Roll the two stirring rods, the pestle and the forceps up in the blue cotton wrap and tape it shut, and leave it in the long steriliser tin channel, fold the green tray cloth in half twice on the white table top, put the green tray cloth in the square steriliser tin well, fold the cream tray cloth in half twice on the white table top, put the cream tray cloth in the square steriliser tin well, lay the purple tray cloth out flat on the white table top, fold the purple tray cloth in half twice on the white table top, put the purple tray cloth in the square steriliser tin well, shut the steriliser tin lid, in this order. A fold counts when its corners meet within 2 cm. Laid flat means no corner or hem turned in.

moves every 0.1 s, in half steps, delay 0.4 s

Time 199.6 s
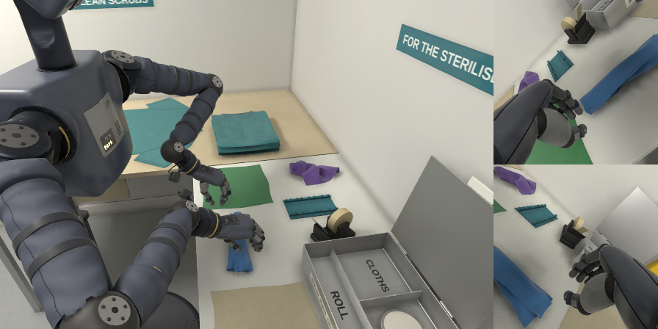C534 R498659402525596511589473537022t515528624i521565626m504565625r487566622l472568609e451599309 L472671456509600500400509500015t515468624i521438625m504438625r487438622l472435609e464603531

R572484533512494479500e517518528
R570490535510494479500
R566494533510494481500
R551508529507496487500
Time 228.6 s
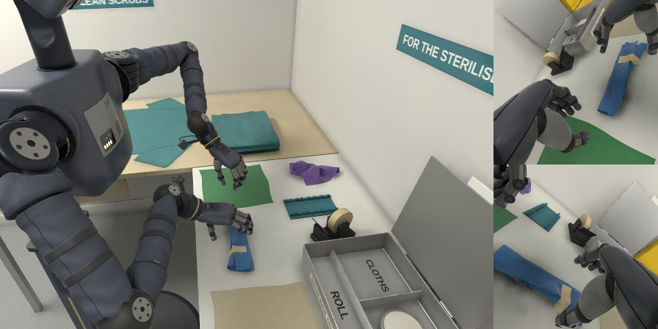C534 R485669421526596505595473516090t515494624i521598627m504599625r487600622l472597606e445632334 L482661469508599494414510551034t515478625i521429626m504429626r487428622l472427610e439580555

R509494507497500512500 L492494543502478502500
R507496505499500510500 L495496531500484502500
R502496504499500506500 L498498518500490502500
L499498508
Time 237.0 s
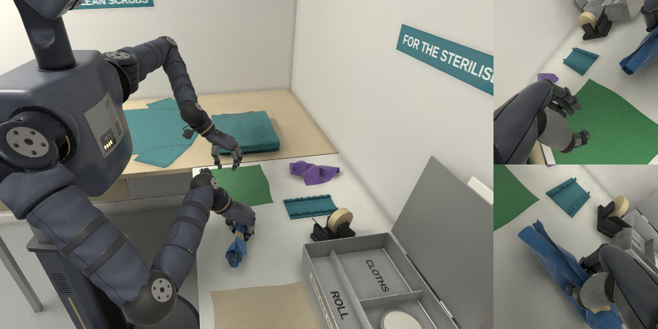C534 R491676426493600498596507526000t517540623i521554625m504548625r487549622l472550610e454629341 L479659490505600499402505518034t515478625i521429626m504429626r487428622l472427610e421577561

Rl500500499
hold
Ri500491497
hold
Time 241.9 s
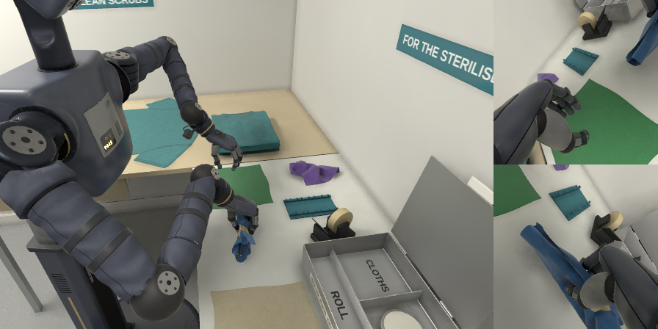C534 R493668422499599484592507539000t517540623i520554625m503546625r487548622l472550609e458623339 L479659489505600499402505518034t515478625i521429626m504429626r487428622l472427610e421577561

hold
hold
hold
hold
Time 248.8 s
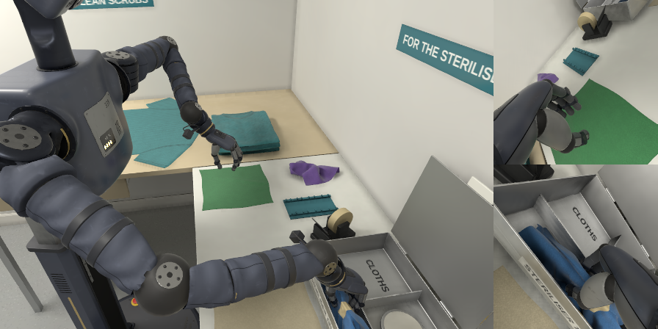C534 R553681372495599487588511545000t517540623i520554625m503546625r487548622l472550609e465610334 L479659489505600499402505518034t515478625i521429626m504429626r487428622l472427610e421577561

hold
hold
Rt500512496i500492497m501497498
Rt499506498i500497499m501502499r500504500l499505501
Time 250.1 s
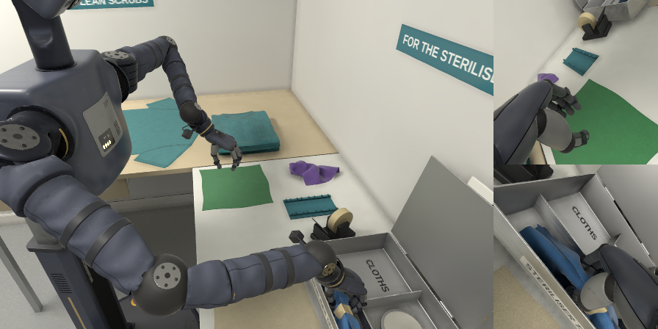C534 R552681372494599488589511544007t514535624i521562625m504553622r488557620l472562609e465610334 L478659489505600499402505518034t515478625i521429626m504429626r487428622l472427610e421577561

Rt501495500m499516504
Rm499516504r499509502
Rm499516504
Rm499517504r499509503
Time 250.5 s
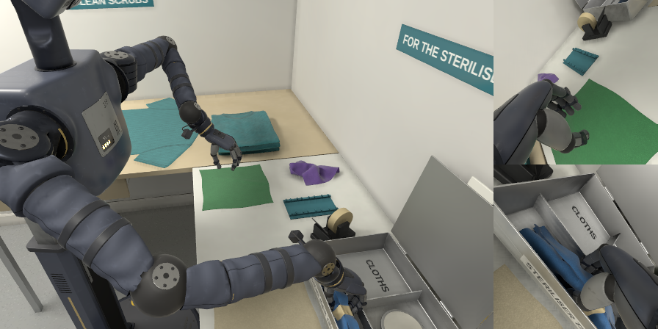C534 R552681372494599487589511544011t514533625i521561625m505557623r488560620l473563609e464610334 L478658489505600499402506518034t515478625i521429626m504429626r487428622l472427610e422577561

R506510503t502488501i500505501m499522503r499514502l500505500
R506504503t502486500i500506500m498523502r499515502
R508498503t502485501m498524502r498515501
R508494503502500500500t502482502i500501500m498525503r498516502
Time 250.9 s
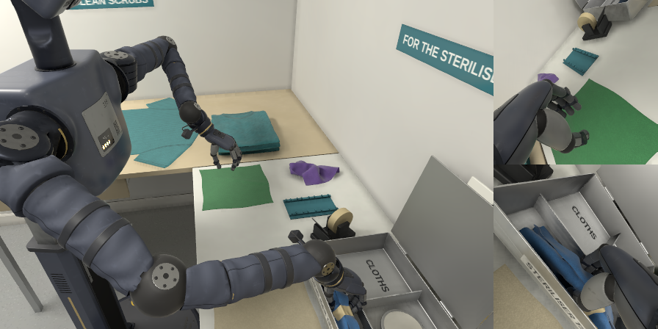C534 R552681372494599487589511544010t514535624i521561625m505558624r488561620l473563609e464610333 L478658489505600499402506518034t515478625i521429626m504429626r487428622l472427610e421577561

R506492503t503481502m498525503
R506490501502500500500t503481502i500499500m498524503r498514502
R508488501502500500500t504481501
R506488501
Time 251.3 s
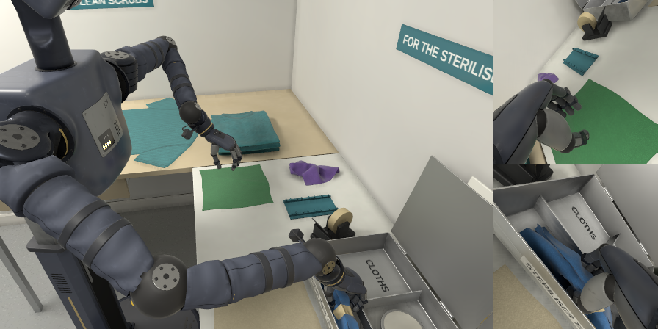C534 R552680372494599487589511544014t514535623i521566625m504561624r488563621l473568609e464610333 L478659489505600499402505518034t515478625i521429626m504429626r487428622l472427610e421577561

R504488502502500500500t503484501
Rt502496501i500498499m500509501r500497500l500496500
R502498500500500500500t501507499i500495499m501500500r501490500
Rt501516497i500492498m500496499r501488499
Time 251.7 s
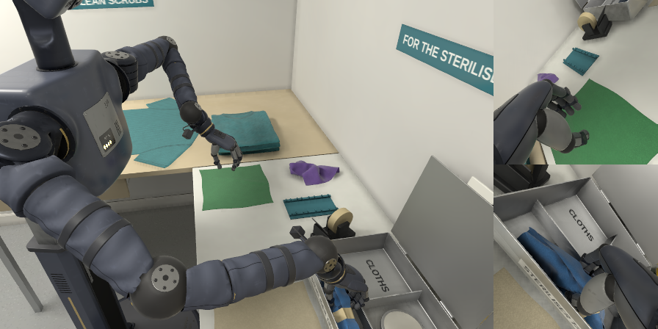C534 R552677372494599489589511544024t515527624i521566626m504567625r487570622l473568609e464609332 L478659489505600499402505518034t515478625i521429626m504429626r487428622l472427610e421577561

R502502500t501518495i500492498m500495499
Rt500510497i500496499
Rt500502500r500497500l500498500
Rt500498501i500501500m500499500
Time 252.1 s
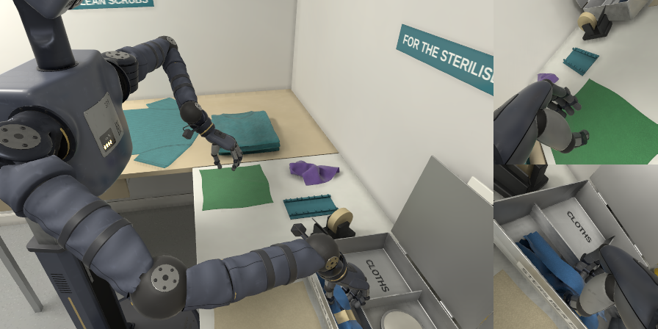C534 R552676372493599489589511544023t516528624i521563625m504569625r487568623l473565609e464609332 L479659489505600499402505518034t515478625i521429626m504429626r487428622l472427610e421577561

R498490500502502500500t500495502i500503501m500501501r500501500l500501500
R498480500502504498500t499490503i500507502m500503501r500505500l500506500
R498474500502504498500t499486503i500510502m500504501r500508500l500509500
R498472500502504498500t499488502i500508501m500504501r500507500
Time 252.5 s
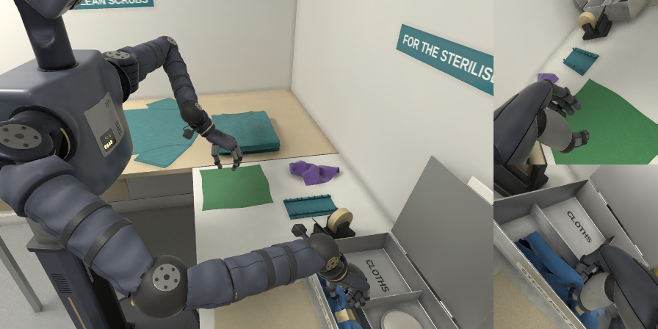C534 R553676372493599489589511544005t516541621i521558623m504565624r487561622l473563609e465609332 L479659489505600499402505518034t515478625i521429626m504429626r487428622l472427610e421577561

R498470500504504498500i500505500e500486484
R498472500504504500500m500501500
R496472500504504500500
R496472500504504498500
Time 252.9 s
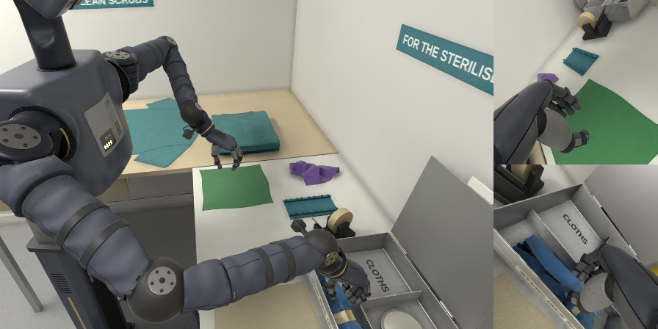C534 R552672372494599491591509541022t515529624i521566625m504568625r487567622l473570609e464608330 L479659489505600499402505518034t515478625i521429626m504429626r487428622l472427610e421577561

R498474500
R498478500502502500500
R498486500
hold
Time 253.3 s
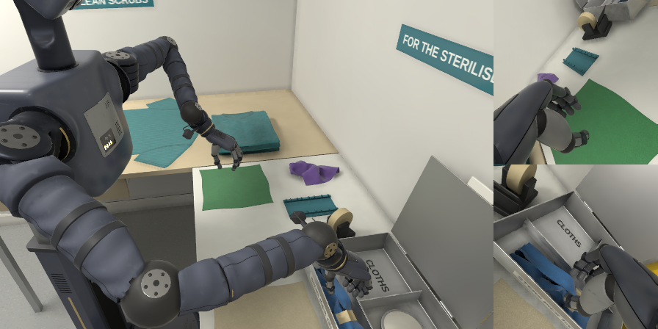C534 R552665372496600494592507539029t515525624i521569625m504569625r487570622l473572609e463605326 L479659489505600499402505518034t515478625i521429626m504429626r487428622l472427610e421577561

R500500500
hold
Rt500504500i500497500m500497500r500496500l500497500
R500502504500504500500t500505500i500496500m500495500r500495500l500495500
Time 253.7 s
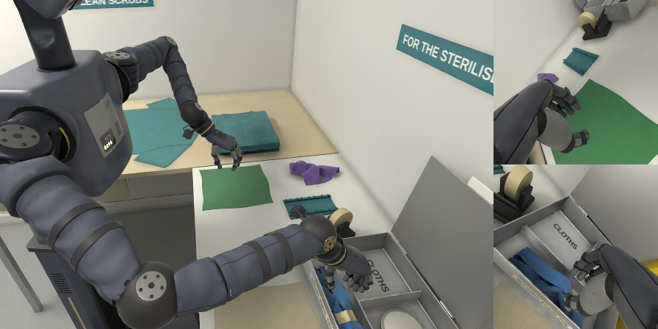C534 R551661373496600495593506538030t515525624i521569625m504569625r487570622l473572609e463604325 L479659489505600499402505518034t515478625i521429626m504429626r487428622l472427610e421577561

R503504510500506502500t500505500i500496500m500495500r500495500
R503508514500506504500t500505500i500496500m500495500r500494500l500495500
R505506514500506504500t500504500i500496500m500495500r500494500l500496500
R503506514500506504500t500504500i500496500m500495500r500494500l500495500
R503506512500506502500t500504500i500495500m500495500r500494500l500496500
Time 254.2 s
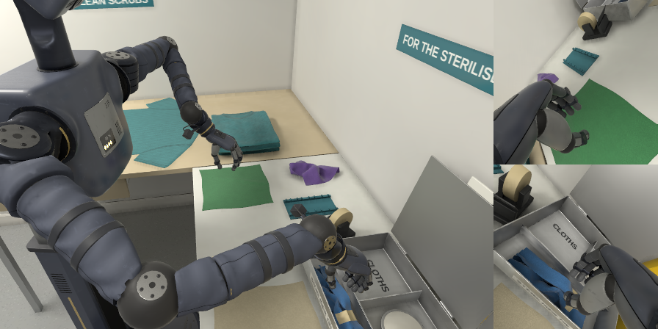C534 R551662373496600495593506536023t515528624i521566625m504566625r487566622l473568609e463604325 L479659489505600499402505518034t515478625i521429626m504429626r487428622l472427610e421577561

R503506512500506502500t500504500i500495500m500495500r500494500l500496500
R503506512500506504500t500504500i500495500m500495500r500494500l500496500
R503506512498506504500t500504500i500495500m500495500r500495500l500496500
R503506514498506504500t500505500i500495500m500495500l500496500
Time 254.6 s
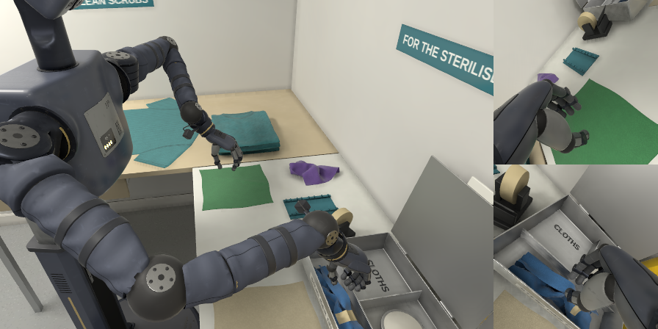C534 R552663376492600496594509532013t515533624i521561625m504560625r487559622l473563609e465604328 L479659489505600499402505518034t515478625i521429626m504429626r487428622l472427610e421577561

R503506514500506502500t500505500i500495500m500496500l500495500
R503508512500508502500t500505500i500496500l500496500
R503510512500508504500t500504498i500497499m500498499l500497500
R503512512500506504500t501509497i500494498m500497499
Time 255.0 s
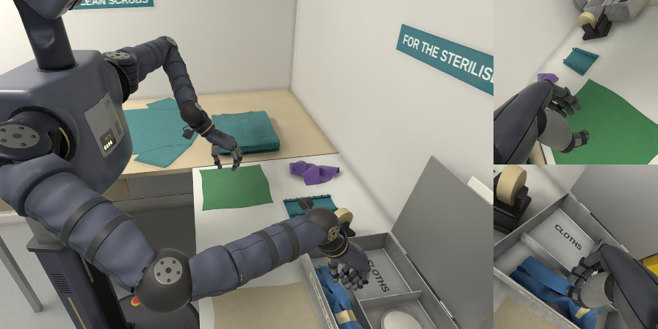C534 R553665379489599496596511527002t515538624i521555625m504554626r487552622l473558609e467605332 L479659489505600499402505518034t515478625i521429626m504429626r487428622l472427610e421577561

R503516512500506502500t501506498i500495498m500498499
R503518510500506502500t500504499i500497499
R503518510500506502500i499497499
R503518508
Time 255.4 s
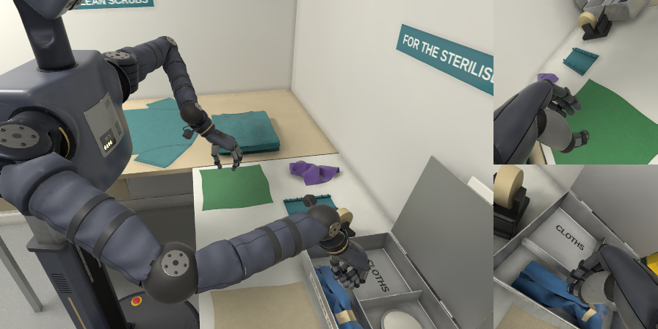C534 R554667382487599497597514522000t515542624i521552626m504550625r487551622l472553609e468605336 L479659489505600499402505518034t515478625i521429626m504429626r487428622l472427610e421577561

R500512504498502500500
hold
hold
hold
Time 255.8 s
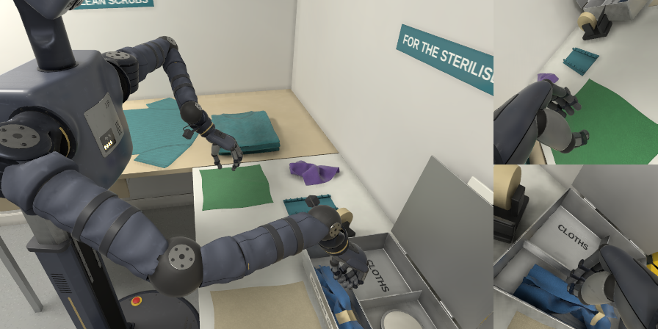C534 R554670384485599498597515518000t515542624i521552626m504550625r487551622l472553609e469607340 L479659489505600499402505518034t515478625i521429626m504429626r487428622l472427610e421577561

R498504500
R498510500500500502500
R498514498
R498512498
R498512500t501506498i500496498m500498499r500496500l500496500
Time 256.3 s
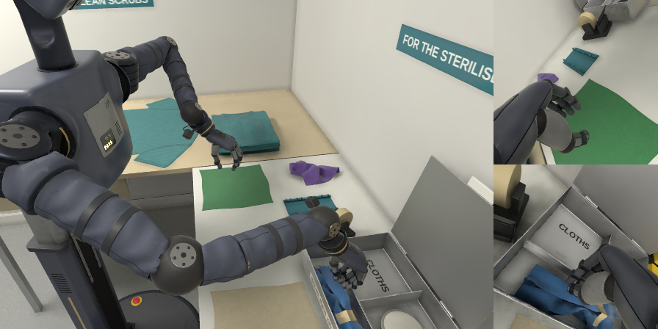C534 R554671384485599497597515517000t515542624i521552626m504550625r487551622l472553609e470607341 L479659489505600499402505518034t515478625i521429626m504429626r487428622l472427610e421577561

R498512500500500502500t501509497i500494498
R496510498
R492508499t501508497
R490506499498500502500
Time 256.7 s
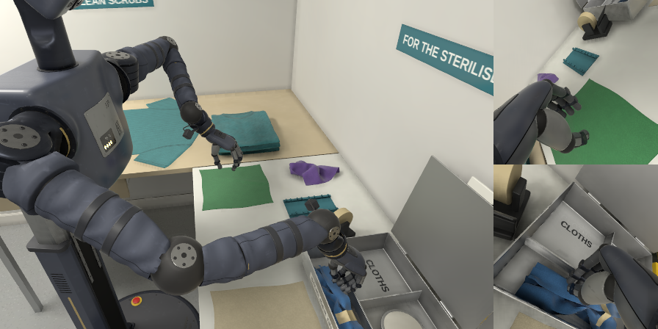C534 R554674384484599497597516517000t515542624i521552626m504550625r487551622l472553609e469608342 L479659489505600499402505518034t515478625i521429626m504429626r487428622l472427610e421577561

R488506497
R488504497500500502500
R488502497500500504500
R490500497
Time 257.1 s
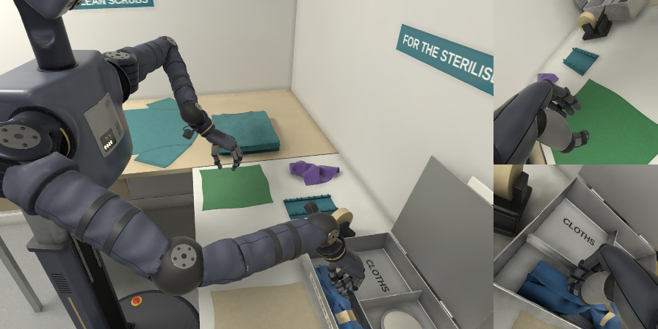C534 R553676384483599497597517517000t515543624i522552626m504549625r487547622l472549609e469609342 L479659489505600499402505518034t515478625i521429626m504429626r487428622l472427610e421577561

R490502497500500502500
hold
R498500500
Re506492499
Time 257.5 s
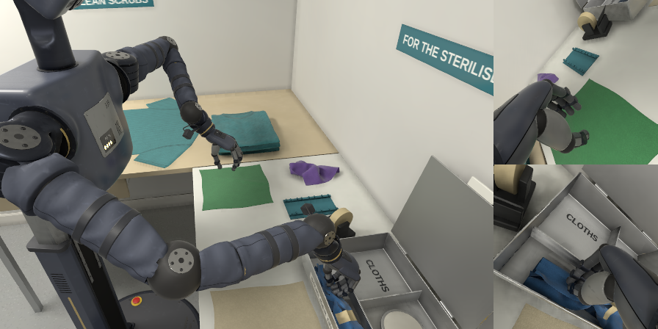C534 R550677384481598497597520517000t515543624i522552626m504549625r487547622l472549609e468610341 L479659489505600499402505518034t515478625i521429626m504429626r487428622l472427610e421577561

hold
hold
hold
hold
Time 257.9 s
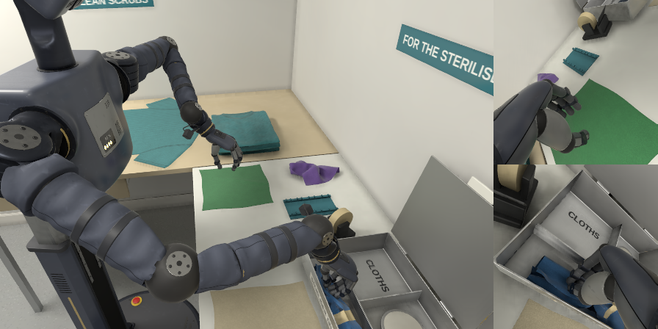C534 R549678383480598497596520517000t515543624i522552626m504549625r487547622l472549609e468610340 L479659489505600499402505518034t515478625i521429626m504429626r487428622l472427610e421577561

hold
R498502500498500502500
R498504500
R498504500500500502500
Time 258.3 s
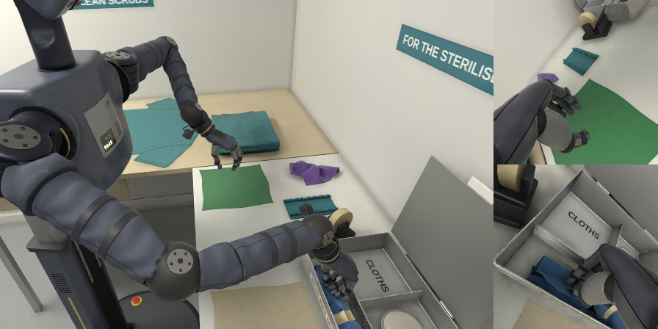C534 R549678383480598497596520517000t515543624i522552626m504549625r487547622l472549609e468609339 L479659489505600499402505518034t515478625i521429626m504429626r487428622l472427610e421577561

R496506500
hold
hold
hold
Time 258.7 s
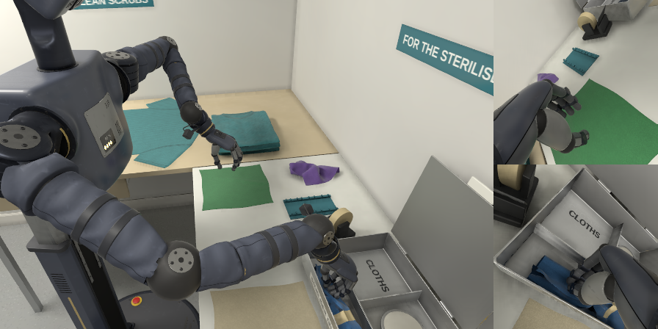C534 R549678383479598496596522517000t515543624i522552626m504549625r487547622l472549609e468609340 L479659489505600499402505518034t515478625i521429626m504429626r487428622l472427610e421577561

hold
hold
R500488498
R500476498500500498500
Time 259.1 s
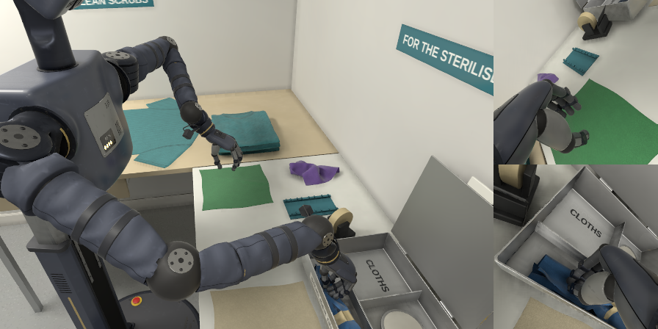C534 R548679383478598496596522517000t515543624i522552626m504549625r487547622l472549609e468609340 L479659489505600499402505518034t515478625i521429626m504429626r487428622l472427610e421577561

R502468500500500496500
R502468500502500496500
R502468500502500496500
R500468500500500496500
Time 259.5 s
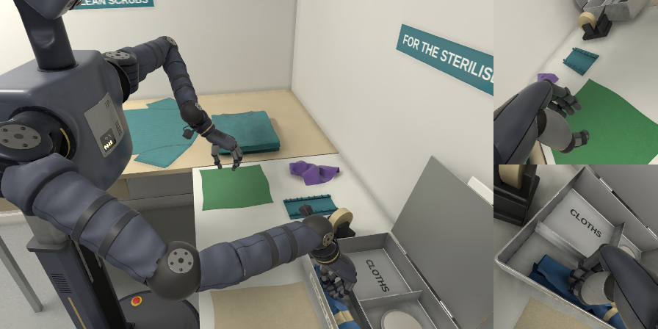C534 R548678383478598496596522517000t515543624i522552626m504549625r487547622l472549609e468609339 L479659489505600499402505518034t515478625i521429626m504429626r487428622l472427610e421577561

R494464503502500496500r500504500l500504500
R488460503501500494500
R480458504501500492500t501504499i499496499m500499500
R477458506503500490500t501503499i499497499
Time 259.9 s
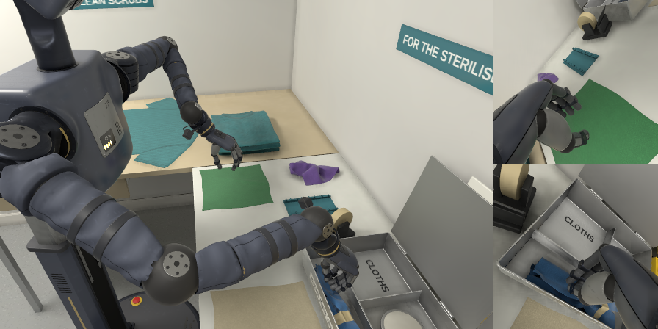C534 R549671383481598497597519517000t515543624i522552626m504549625r487547622l472549609e468607336 L479659489505600499402505518034t515478625i521429626m504429626r487428622l472427610e421577561

R476464504503500492500m501500500
R482472504501500494500t501503499
R490486503t501504499
hold
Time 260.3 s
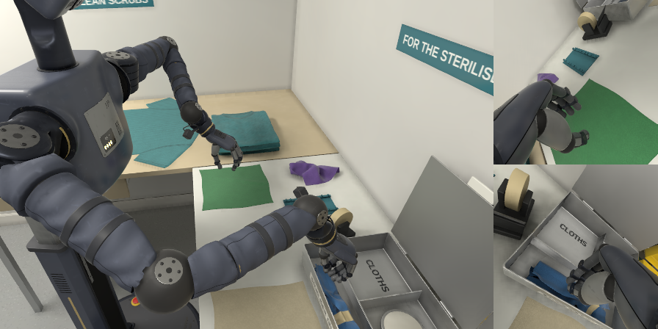C534 R547662384487599497598514517000t515543624i522552626m504550625r487551622l473553609e466605331 L479659489505600499402505518034t515478625i521429626m504429626r487428622l472427610e421577561

Rt500504499i500497499
hold
hold
hold
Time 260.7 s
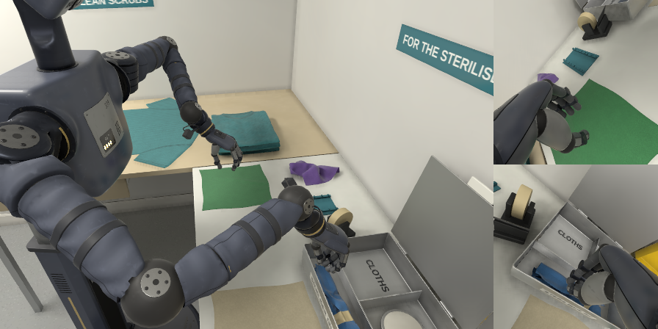C534 R543656385492600499598508517000t515542624i521552626m505550625r487551622l472553609e464604326 L479659489505600499402505518034t515478625i521429626m504429626r487428622l472427610e421577561

hold
hold
hold
hold
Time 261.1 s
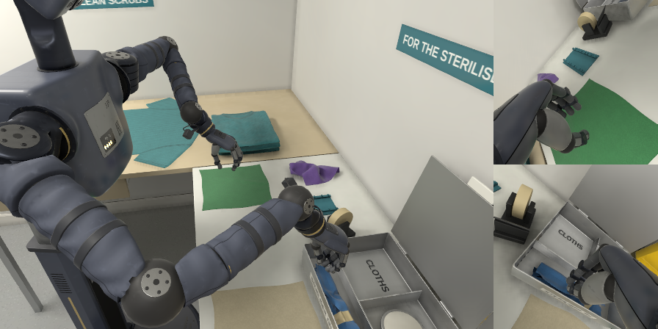C534 R543656385492600499598509517000t515542624i521552626m505550625r487551622l472553609e464604326 L479659489505600499402505518034t515478625i521429626m504429626r487428622l472427610e421577561

hold
hold
hold
hold
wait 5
